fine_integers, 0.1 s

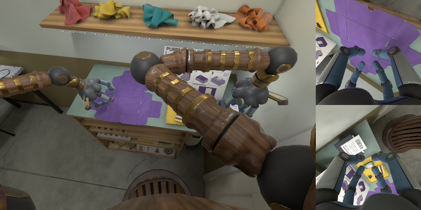R 405 -426 1070, 0 0 -100, 0 100 0, 38, tips 0 -28 179, 29 -2 179, -1 29 179, -29 -2 179. L 629 219 965, 19 -45 -87, -69 57 -45, 40, tips 0 29 178, 29 3 178, -1 -30 179, -29 3 179. Base. Head -7 57. Camera 107 -11 1643, 53 -7 -84, -13 -99 0
40513,-42578,107045,1,-31384,-15,3796,0,-2818,17895,2876,-219,17888,-74,2938,17873,-2871,-229,17870,62939,21945,96502,12141,-27775,7986,3969,0,2944,17845,2944,327,17847,-76,-2985,17875,-2939,328,17851,0,0,0,-1281,9983

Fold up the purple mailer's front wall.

40468,-42398,107140,0,-31405,18,3783,0,-2835,17908,2958,-217,17906,-57,2910,17931,-2838,-128,17862,62900,22103,96495,12132,-27757,8016,3757,0,2811,17818,2930,177,17835,-78,-2879,17874,-2924,177,17839,-273,3740,-409,-1271,9983
